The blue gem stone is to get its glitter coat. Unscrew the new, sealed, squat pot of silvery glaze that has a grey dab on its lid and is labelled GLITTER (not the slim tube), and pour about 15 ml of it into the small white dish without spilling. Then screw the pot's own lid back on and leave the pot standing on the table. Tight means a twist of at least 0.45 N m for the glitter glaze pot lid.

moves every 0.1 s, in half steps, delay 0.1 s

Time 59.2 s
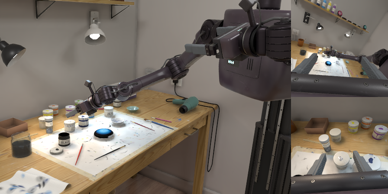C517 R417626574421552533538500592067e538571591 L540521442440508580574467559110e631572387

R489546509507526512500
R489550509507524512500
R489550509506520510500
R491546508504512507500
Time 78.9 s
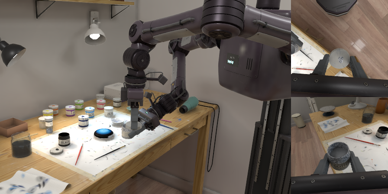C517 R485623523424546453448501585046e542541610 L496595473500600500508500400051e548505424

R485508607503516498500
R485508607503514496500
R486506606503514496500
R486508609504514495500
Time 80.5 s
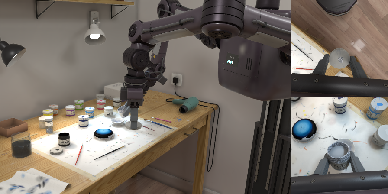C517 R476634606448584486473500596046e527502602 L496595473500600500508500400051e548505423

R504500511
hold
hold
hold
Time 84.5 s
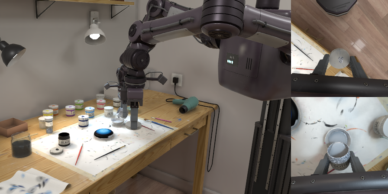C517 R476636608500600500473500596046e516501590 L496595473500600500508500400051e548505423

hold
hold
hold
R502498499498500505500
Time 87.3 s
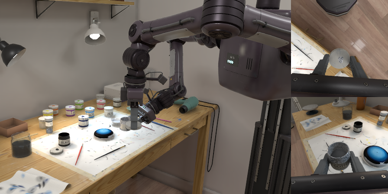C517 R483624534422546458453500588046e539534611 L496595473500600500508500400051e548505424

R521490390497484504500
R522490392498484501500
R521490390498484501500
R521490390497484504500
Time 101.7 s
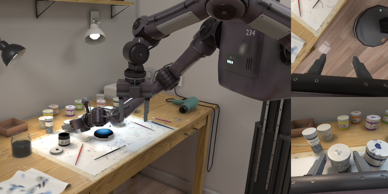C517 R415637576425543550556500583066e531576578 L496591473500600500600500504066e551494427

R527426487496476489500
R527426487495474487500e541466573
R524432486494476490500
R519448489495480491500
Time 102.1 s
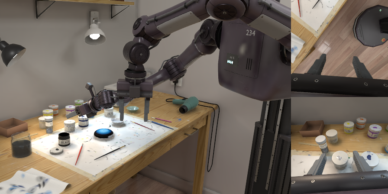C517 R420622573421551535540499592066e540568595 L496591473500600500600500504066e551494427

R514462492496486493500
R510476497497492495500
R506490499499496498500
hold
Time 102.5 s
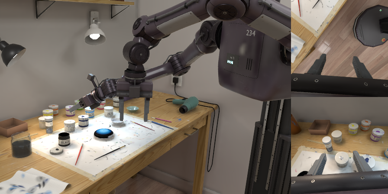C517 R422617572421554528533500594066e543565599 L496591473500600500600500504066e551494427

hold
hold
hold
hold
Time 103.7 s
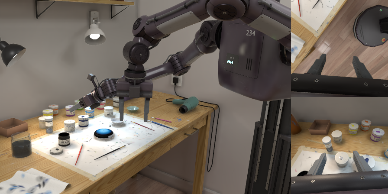C517 R422617572421554528533500594066e543565599 L496591473500600500600500504066e551494427

hold
hold
hold
hold
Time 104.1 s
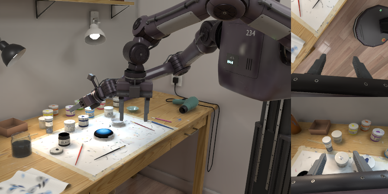C517 R422617572421554528533500594066e543565599 L496591473500600500600500504066e551494427

done
